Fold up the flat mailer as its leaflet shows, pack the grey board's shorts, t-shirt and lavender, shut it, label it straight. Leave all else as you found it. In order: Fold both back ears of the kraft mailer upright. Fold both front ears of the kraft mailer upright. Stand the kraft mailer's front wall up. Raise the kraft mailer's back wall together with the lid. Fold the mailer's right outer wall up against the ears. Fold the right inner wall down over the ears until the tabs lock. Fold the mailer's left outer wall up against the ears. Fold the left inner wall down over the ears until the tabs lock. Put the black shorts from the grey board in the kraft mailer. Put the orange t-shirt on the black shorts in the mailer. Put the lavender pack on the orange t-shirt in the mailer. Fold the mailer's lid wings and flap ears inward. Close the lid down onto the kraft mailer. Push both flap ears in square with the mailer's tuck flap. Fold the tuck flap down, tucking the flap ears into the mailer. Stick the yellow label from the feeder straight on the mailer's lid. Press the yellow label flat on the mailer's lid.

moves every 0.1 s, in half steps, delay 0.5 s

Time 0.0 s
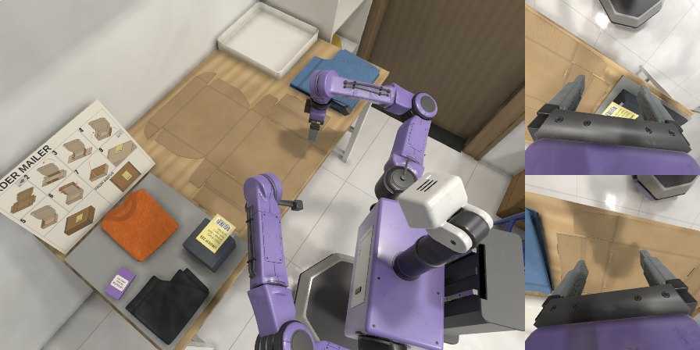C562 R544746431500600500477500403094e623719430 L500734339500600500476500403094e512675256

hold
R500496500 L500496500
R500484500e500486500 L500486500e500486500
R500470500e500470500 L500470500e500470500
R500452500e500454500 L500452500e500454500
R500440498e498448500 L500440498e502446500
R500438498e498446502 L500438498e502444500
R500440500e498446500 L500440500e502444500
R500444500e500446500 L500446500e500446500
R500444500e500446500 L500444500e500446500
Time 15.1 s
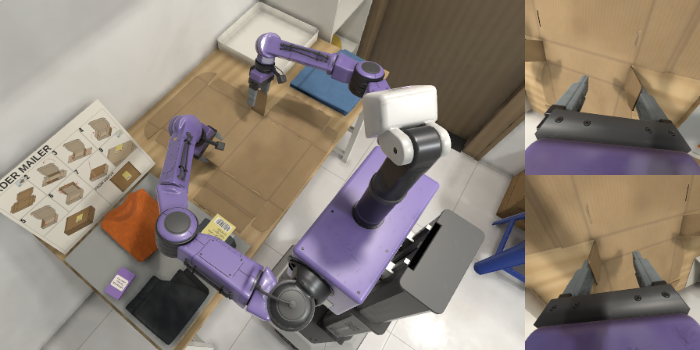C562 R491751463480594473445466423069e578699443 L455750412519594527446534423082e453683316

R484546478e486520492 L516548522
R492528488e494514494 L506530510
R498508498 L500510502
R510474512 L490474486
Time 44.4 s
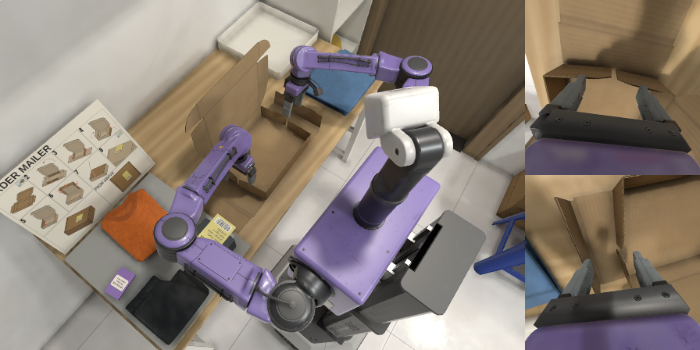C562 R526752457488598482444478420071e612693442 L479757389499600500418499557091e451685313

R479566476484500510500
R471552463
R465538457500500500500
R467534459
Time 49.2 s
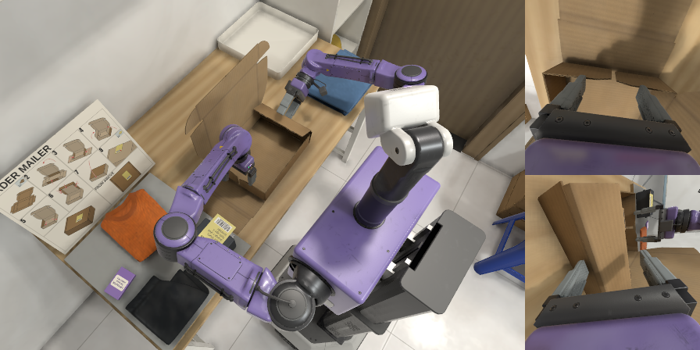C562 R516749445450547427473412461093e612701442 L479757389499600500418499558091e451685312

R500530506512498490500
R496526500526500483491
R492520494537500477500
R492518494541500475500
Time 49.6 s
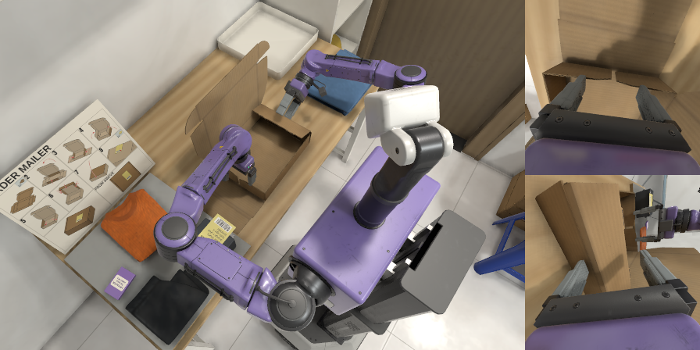C562 R516749444450547427473412462094e611701442 L479757389499600500418499558091e451685312

R492520494541500473500
R492520496539500473500e496494502
R494520498539500473500
R494520498541500473497
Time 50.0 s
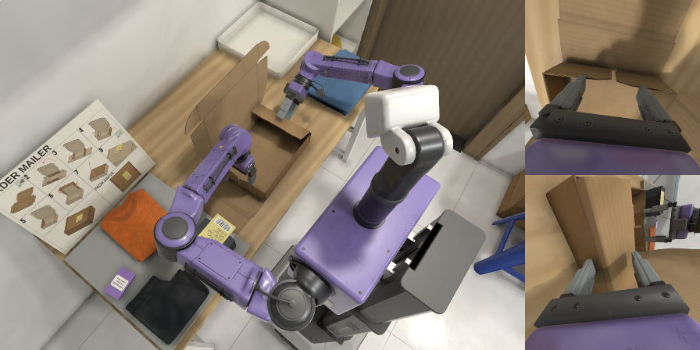C562 R516753445454557432468418454067e611701442 L479757389499600500418499558091e451685312

R496524500541500473500 L496520498
R496528500541500473496 L496516498
R500542506537500473500 L496510500
R504548512535500475485 L496506500
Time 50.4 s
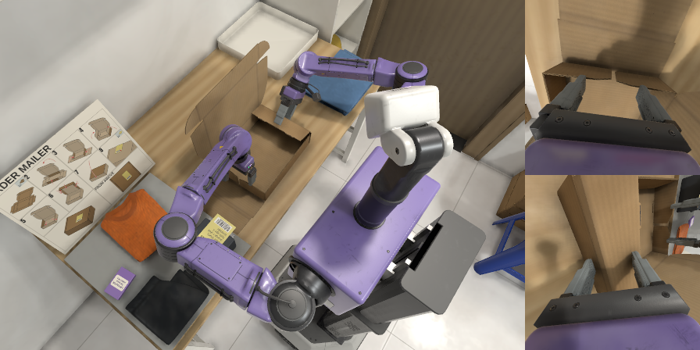C562 R515756443465577448456437436067e611698442 L479757390499600500418499558091e451685312

R508540516533500477500
R508526514530498481485
R508508514528498481500
R504502510526500483490
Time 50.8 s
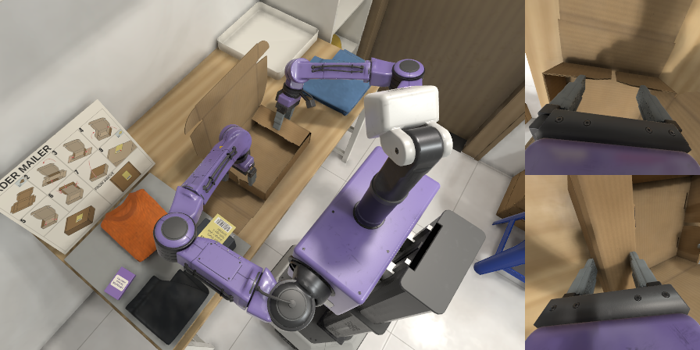C562 R515760443478592468448461424060e608697443 L479757389499600500418499558093e451685312

R504498510526500481490e474498503
R504496508526500483490e472498503
R506494510528500481500e470496503
R504496508526500483500e472498501
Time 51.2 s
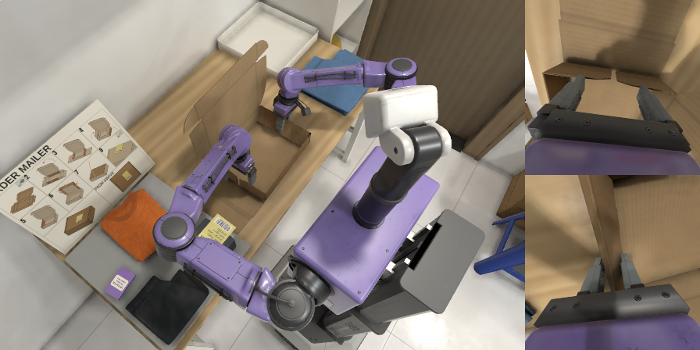C562 R516766446491599487444484418031e603697444 L479757389500600500418500558094e451685312

R502496506518500488500e480498502 Le498508502
R502498504510500494497
hold
hold
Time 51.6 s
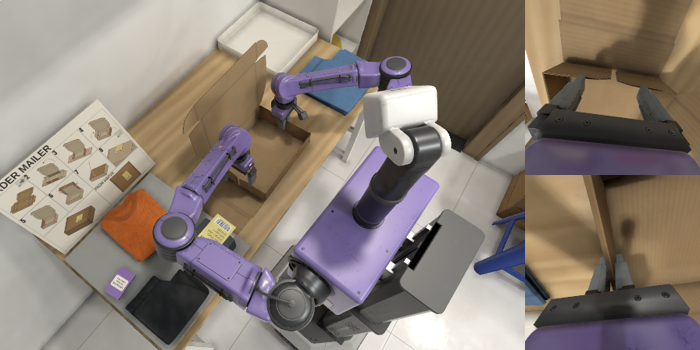C562 R517765447503600502444503417015e599696445 L479757389500600500418500557094e451685312

R500502504
R500504504
R500510504500500498500
R502520502500500500500
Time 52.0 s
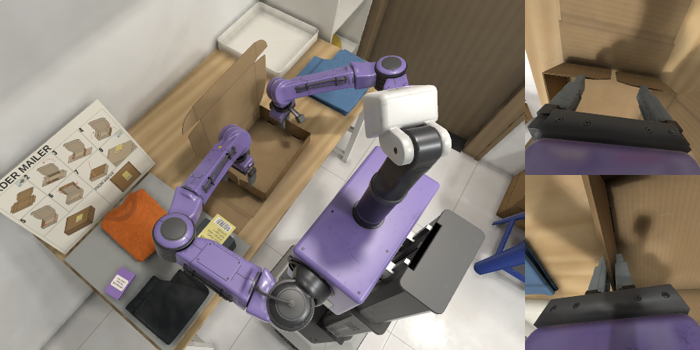C562 R518764448508599512444514418015e596695445 L479757389500600500418500557094e451685312

R502526502498500500500
R502528502498500500500
R502528502
hold
R502522502500500498505
hold
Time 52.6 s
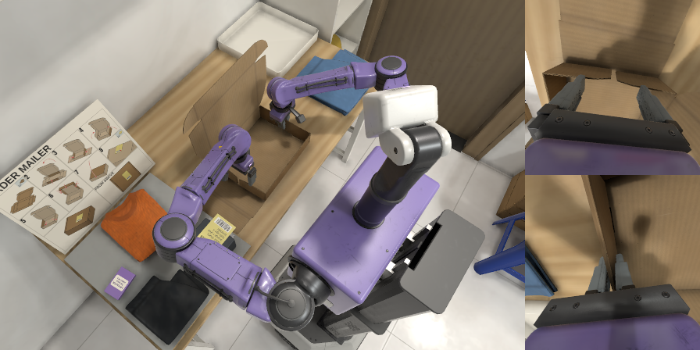C562 R518766448508599511444513418016e596696445 L479757389500600500418500558094e451685312

hold
hold
hold
R502514502500500498500
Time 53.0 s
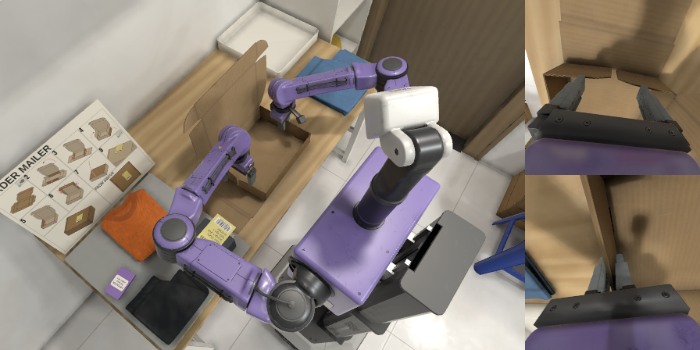C562 R518767448506599509444511418016e596696445 L479757389500600500418500558094e451685312

R502512502500500498510
R502516502500500498500
R500522502
R500520502 L498508502
R500520502
R500516502500500500491
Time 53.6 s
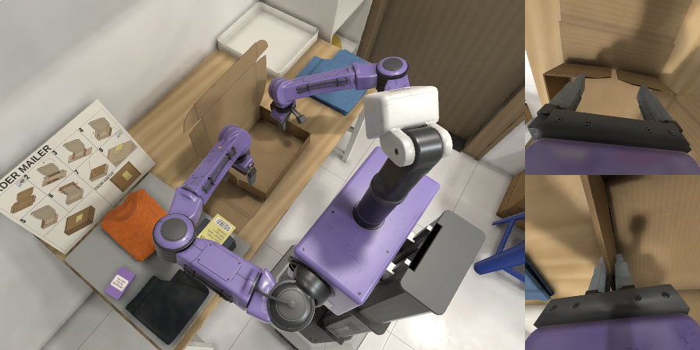C562 R518767448506600508444510418015e597696445 L479757389500600500418500557094e451685312

hold
hold
R500502500500500500497
hold
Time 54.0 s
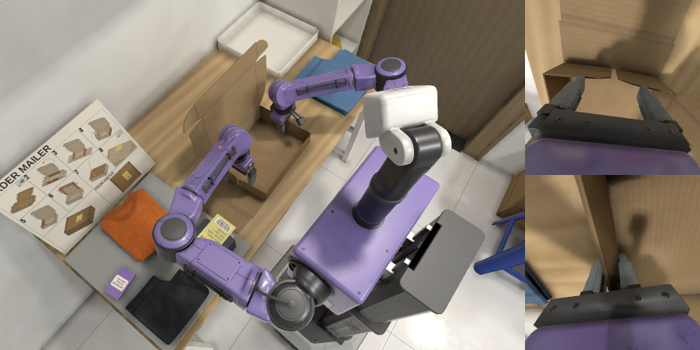C562 R518770448506599508444510418025e596697445 L479757389500600500418499557094e451685312

R500502500500500498496
R500502500502500498509
R500502500502500498490
hold
hold
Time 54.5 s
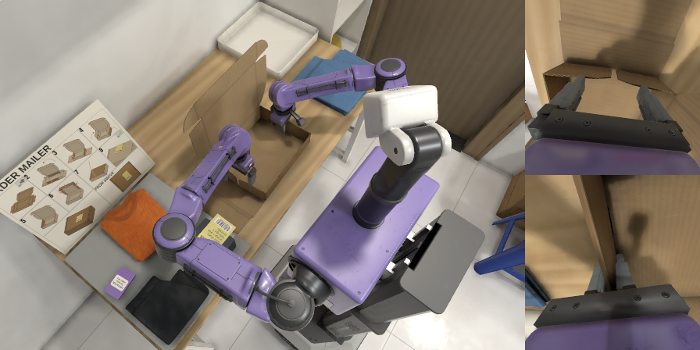C562 R518772448506599508444510418017e596697445 L479757389500600500418500557094e451685312

R500502502
R500502502506500496506
hold
hold
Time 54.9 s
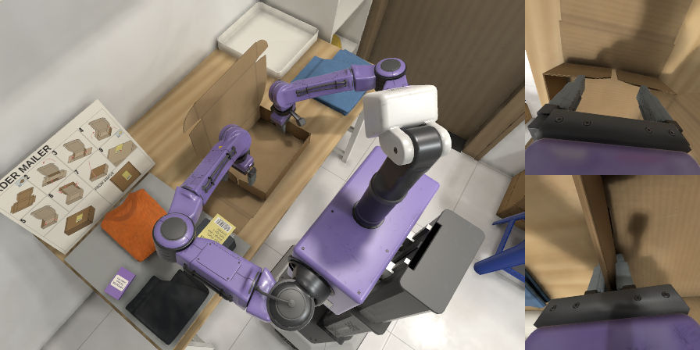C562 R518772448506599508444510418016e596697445 L479757389500600500418500557094e451685312

hold
R500502504500500500500
R498502502496500502500
R498498502492500506500
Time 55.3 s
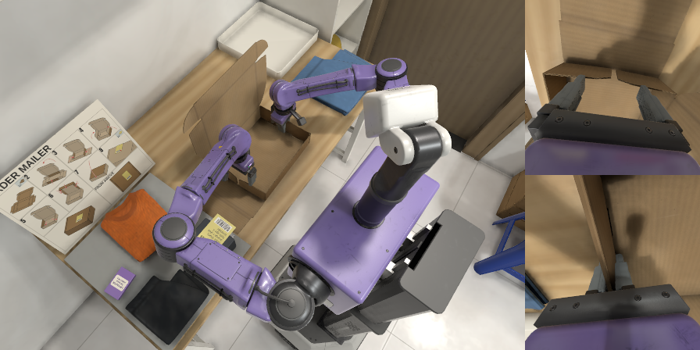C562 R518772448505600506444508418020e597697445 L479757389500600500418500557094e451685312

R498488502
R500476502496500504500
R500468502
R500468500e506496500
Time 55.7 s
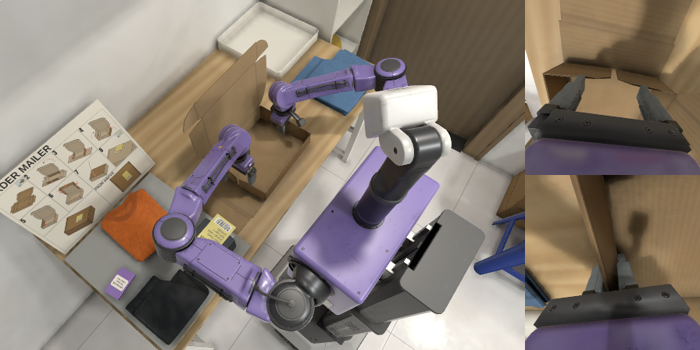C562 R518772448506600508444510418021e596697445 L479757389500600500418500557094e451685312

R500480502
R500496502
hold
hold
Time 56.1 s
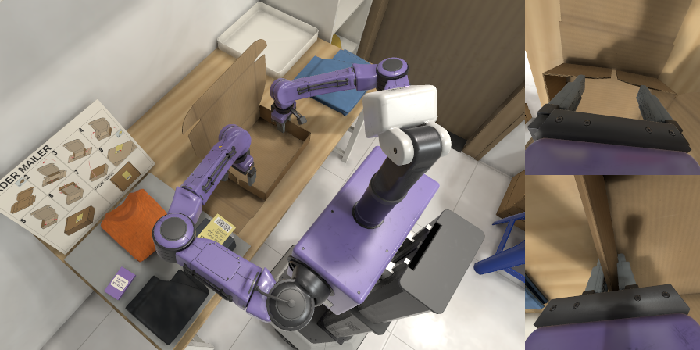C562 R518770448503600505444506417021e598697445 L479757389499600500418499557094e451685312

R500502502
R500502502
hold
R500502502500500498495
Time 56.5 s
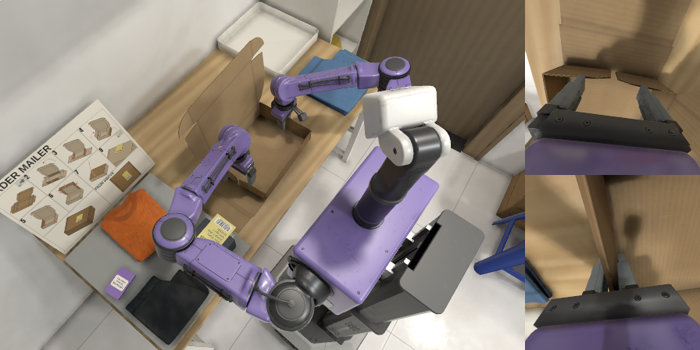C562 R518766448503600504444505417021e599696445 L479757389499600500418499557094e451685312

R500500500506500494500 L500516500
R500498500512500490500 L500524500
R500498500516500490500
R500502502514500490500
R498510500
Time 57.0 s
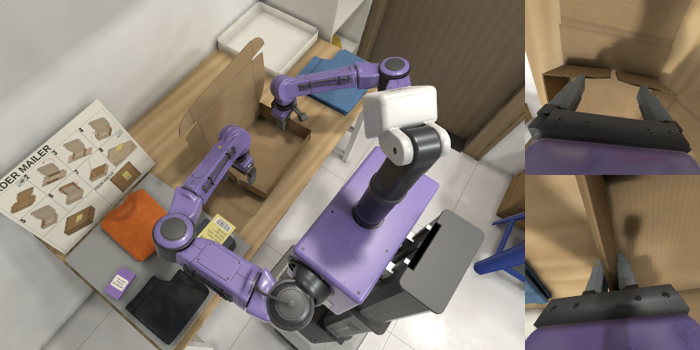C562 R518767448503600504444505417021e599696445 L479757389499600500418499557094e451685312

R498516498
R496520498500500500500
R496522496498500500497 L498522500
R494522494498500502500
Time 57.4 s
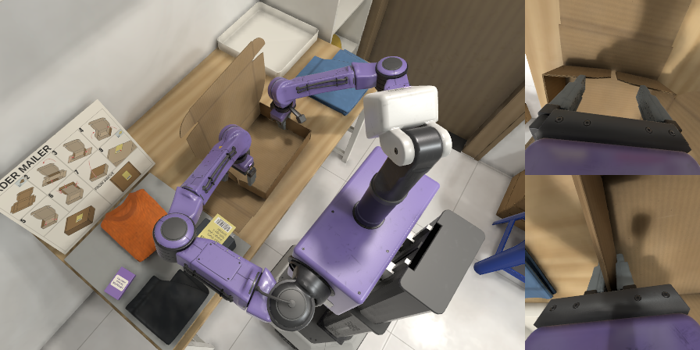C562 R518766449508599511444514418018e596696445 L479757389499600500418499557092e451685312

R494522494498500500500
L496522496
hold
hold
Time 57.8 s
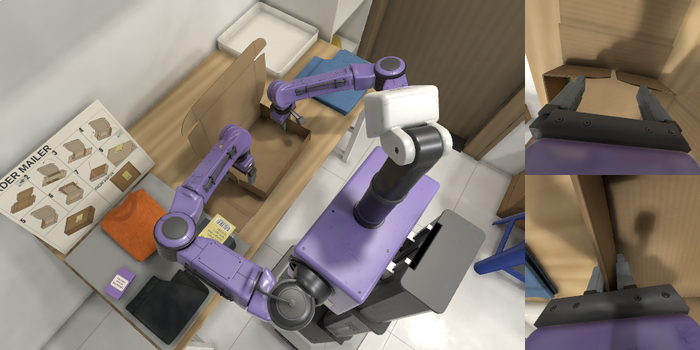C562 R519769449509599513444515419019e595696445 L479757390499600500418499558092e451685312

hold
hold
hold
hold
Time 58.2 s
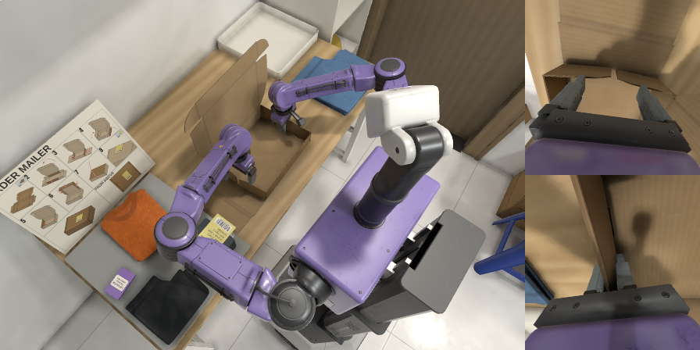C562 R519771449508599511444513418018e595697445 L479757390499600500418499558093e451685312

R498504498496498502504 L498522498
R500504502492498506500
R502502506490500506500
R502502506490500506500 L498522500
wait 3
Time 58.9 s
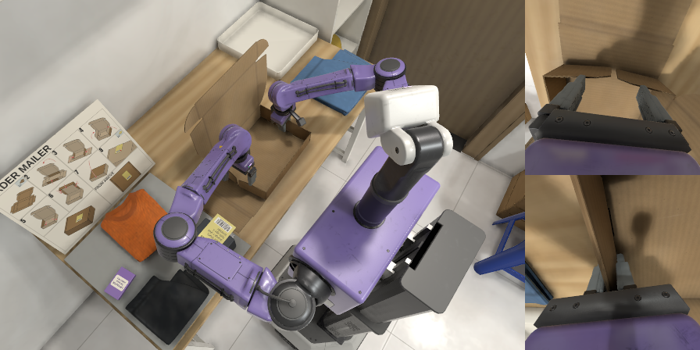C562 R518771449507599510444512418022e596697445 L479757390499600500418499558092e451685312

R510492498492502488500
R520484492485502476500e476498501
R530480487479502466500
R534482481477502463500 L500522502500500498500
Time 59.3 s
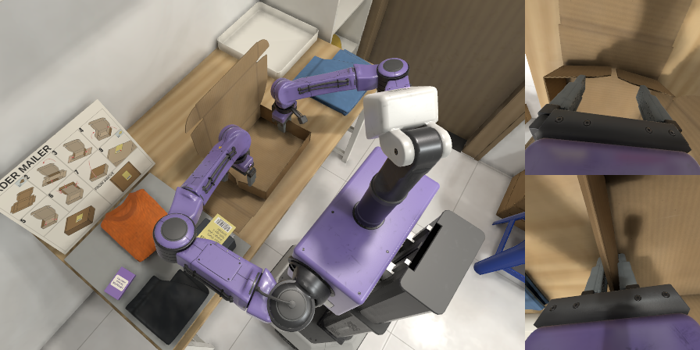C562 R519772449504600504444506417023e598697445 L479757389499600500418499557092e451685312

R536486479477502461500
R539486477475502463500
R539488477475502463500 L500520500
R539488475475502463500
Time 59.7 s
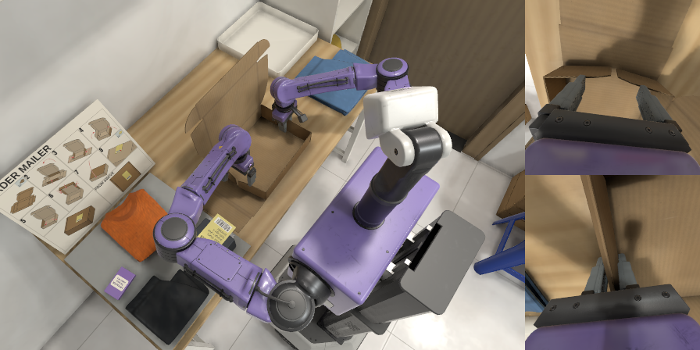C562 R520770448509600501444506417023e597697445 L479757389499600500418499558093e451685312

R541488475477502461500e470496497
R539490477477502463496
R526500485
R514512492490500486500
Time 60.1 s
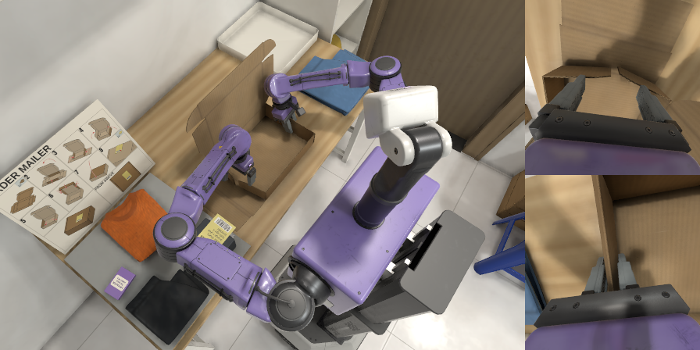C562 R526768445530595487444506417023e591696445 L479758389499600500418499558093e451685312

R506520498
R504526498498500496500
R504532500
R504536498
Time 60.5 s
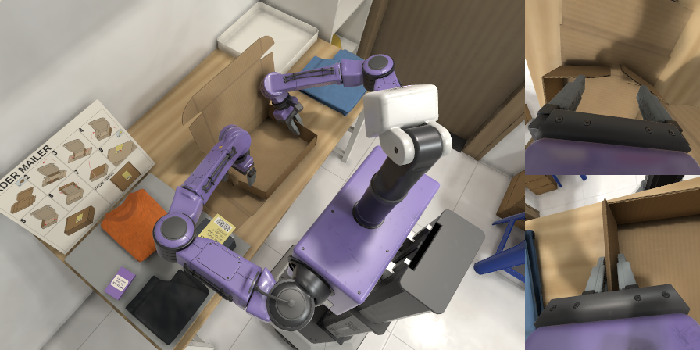C562 R533765440548583473444506417020e586694445 L479758390499600500418499558094e451685312

R506540498
R506544498494500492497 L500518500
hold
R508538496
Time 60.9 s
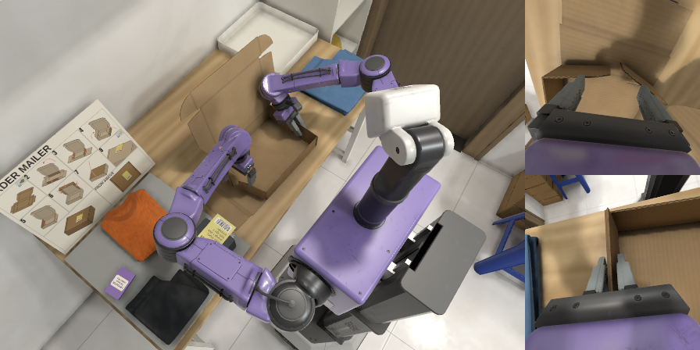C562 R534765439552580471444506417020e584695445 L479758389499600501419499558094e451685312

hold
hold
R510534494
hold
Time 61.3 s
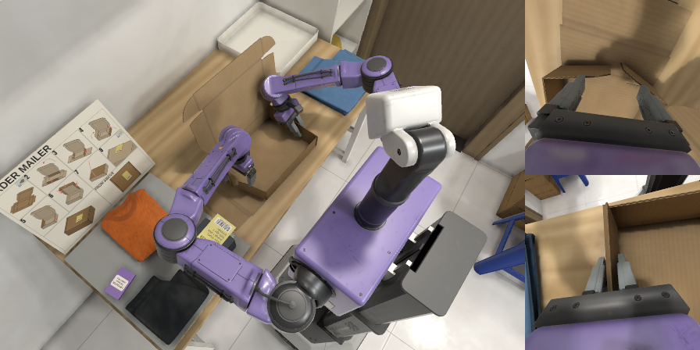C562 R534767440549583474444507417021e585695445 L479758389499600501419499558094e451685312

hold
R512530498490500480510
R516528502494496478505
R520526508497494476500
R522522512499492476504
R520520510499496476500
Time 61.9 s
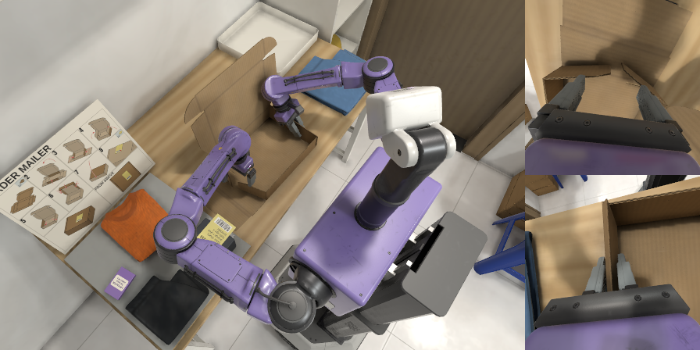C562 R534768440547585475444507417021e586696445 L479758389499600501419499558094e451686312

R518520508498496478500
R516520506498498482500
hold
R514522504
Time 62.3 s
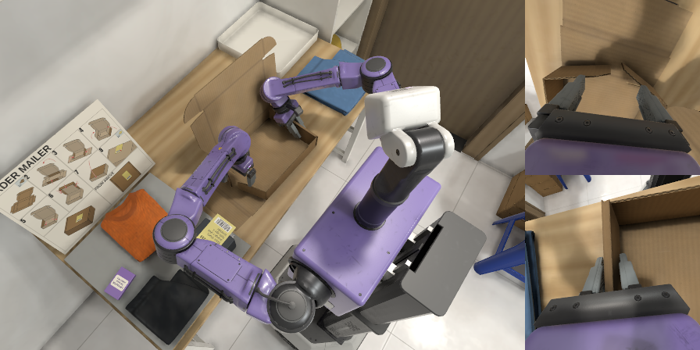C562 R534768440551583478447511416027e585695445 L479758389499600501418499558094e451685312

R514524504
hold
hold
R506512504496498492500e494512498 L502518504
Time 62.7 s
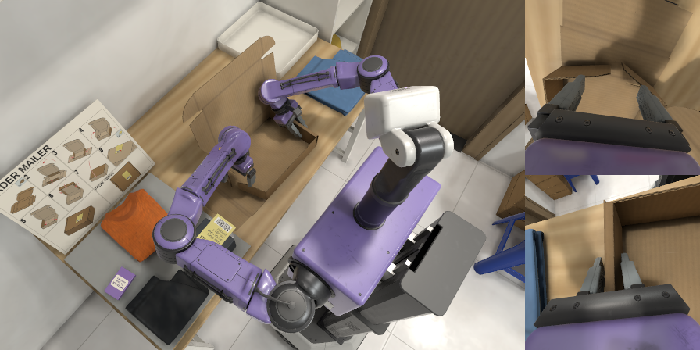C562 R535768442555581482448516416032e583695445 L479758389499600501418499558094e451685312

R498502502500500500500e506506500
R496500500504502514500
R496500500509504528500
R494500498513506540500
R494500498517506544500
R494500496517506546500
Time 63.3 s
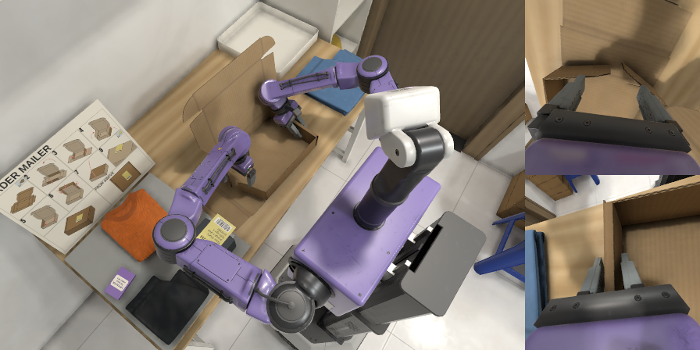C562 R535768441555581482448517416032e583695444 L479758389499600501418499558094e451685312

R494500496517506548500
R494500496517506548500
R494500498517506546500 L500516502
R494500498511504532500 L498508502
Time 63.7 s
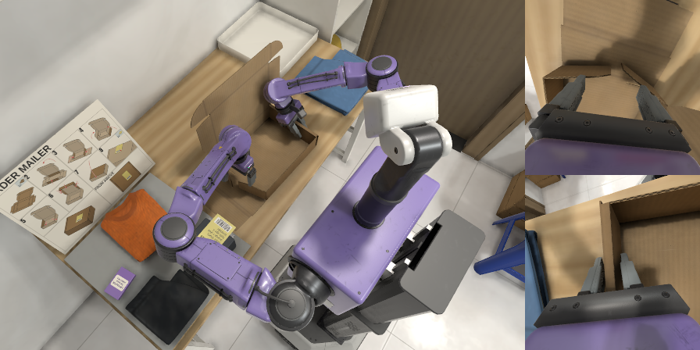C562 R535768441542589486444513418030e592695445 L479758389499600500418499558093e451685312

R496500500506502518470 L496498500
L496490500e496500492
R502500504 L494478500500498498500
R514502516 L494462500500484498500
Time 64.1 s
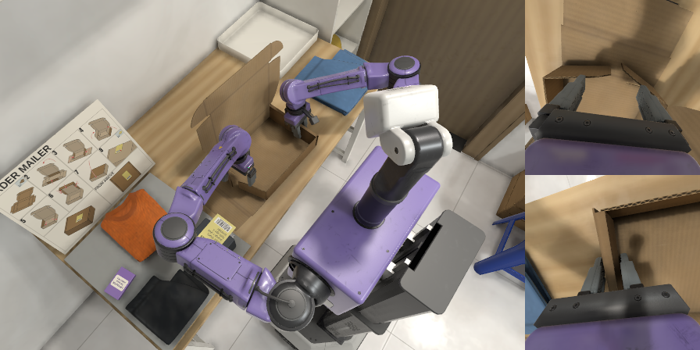C562 R534768440515599495438505422030e607694444 L479758389499600500418499558093e451685312

R525502533 L494448498500468498500
R537502543 L492458494500450498500e496466486
R541502549 L490476488500440498494e494474482
R541502549 L486494484500434496500e492482480
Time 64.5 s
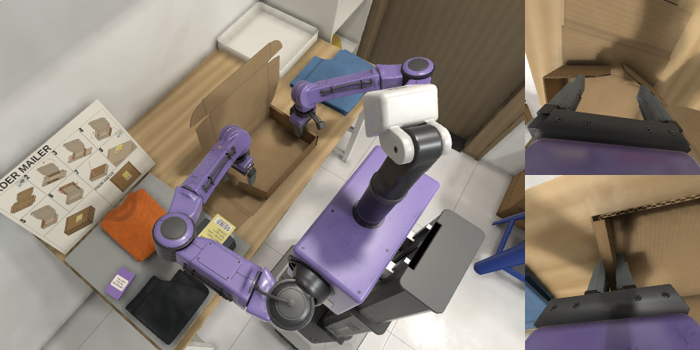C562 R533768440500600500436500423017e615694441 L479757389500600500418500558094e450685312

R537502547 L486502484500432496496e492484478
R525502533 L486504484500432496500
L486506484500432496497
R504510504 L486508484500432496500
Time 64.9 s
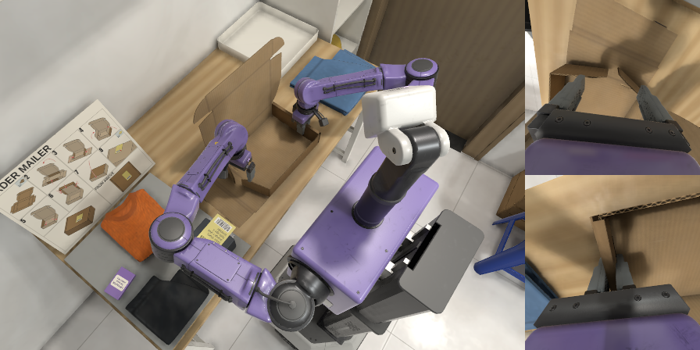C562 R537768444500600500437500423017e618693440 L478750389501600500410501544094e450680310

R502520500 L484510484500432496496e494488480
L486514484500430496500e494492482
L486518486500432496497e494494482
R502522500 L486528488500432496500e494494482
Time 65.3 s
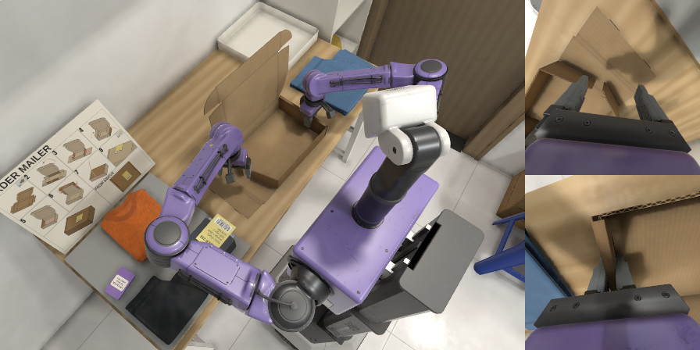C562 R543768452500600500437500423017e623692438 L475749386503600501400503505084e449677307

L486538490500434496496e496500490
L490568492500444498500e496516498
L492590496500456498500e496534506
L496576500
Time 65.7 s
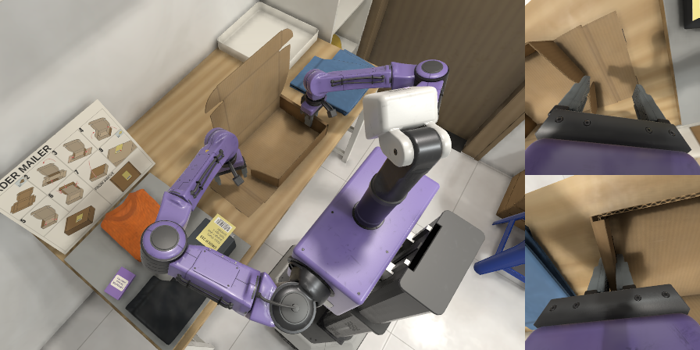C562 R543768452500600500437500423017e623693438 L473751383504600503407505464077e448674304

L498542502500488500500
hold
hold
L500500504
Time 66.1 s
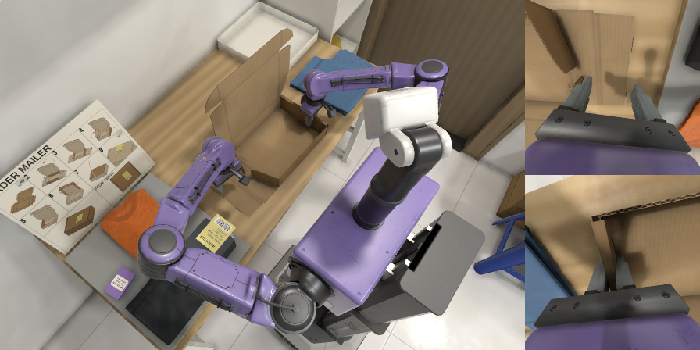C562 R543768452500600500437500423017e623692438 L471757380505600505428507431070e447674302

hold
hold
L502500504
L502498506
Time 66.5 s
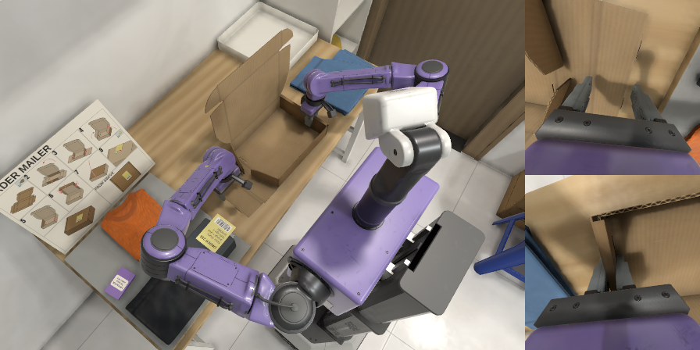C562 R543768452500600500437500423017e623693438 L470767380504600506436507423070e447678303

hold
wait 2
L500520502
L502538500
L502544500500498498500
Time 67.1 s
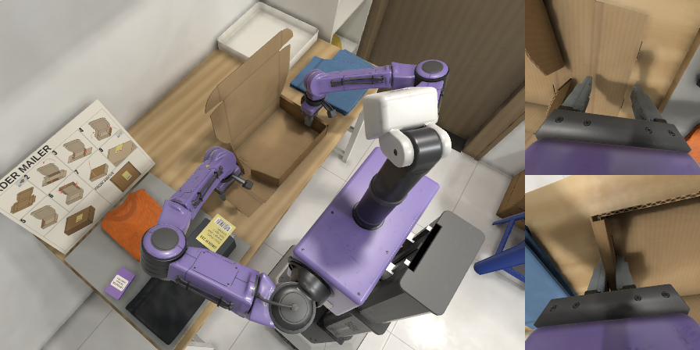C562 R543768453500600501437500423017e623693438 L471766380504600506436507423070e447678303

L502536502
L506522508
L510512514e504510512
R502520500 L514506520e506510516
L516506522500500500500
